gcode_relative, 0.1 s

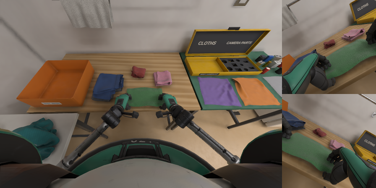R 375 -127 26, 28 21 -94, 96 0 28, 38, tips 15 20 124, 21 74 125, 4 73 125, -12 73 121, -28 74 109. L 375 73 25, 28 -21 -94, -96 0 -29, 38, tips 15 -20 124, 21 -73 125, 4 -73 125, -13 -73 122, -27 -75 109. Base. Head 0 54. Camera 93 0 569, 54 0 -84, 0 -100 0

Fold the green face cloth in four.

T1 G91 G1 X-2.2 Y-0.5 Z0.0 A0.0 B2.3 C0.0 S36.8
T2 G91 G1 X-2.0 Y0.5 Z0.0 A0.0 B2.2 C0.0 S37.0
